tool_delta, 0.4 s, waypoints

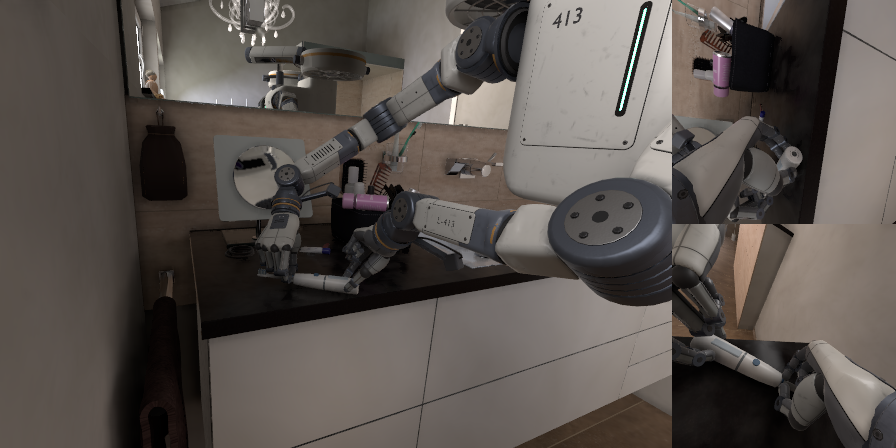R -77 285 636, 14 99 -8, -20 -5 -98, 0, tips 16 37 106, 18 55 110, 6 45 62, -10 43 56, -22 41 51. L 43 270 616, -56 82 8, -14 0 -99, 21, tips 16 -29 124, 23 -66 126, 5 -65 126, -10 -43 56, -22 -42 51. Camera 293, 1 25 97, 100 -6 0

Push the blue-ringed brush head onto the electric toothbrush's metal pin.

R498500499500499500500t501505498i501495497m500500500r500501499l500501499 L501499499500500500485t504467486i498519494m500518491r500500500l500500500
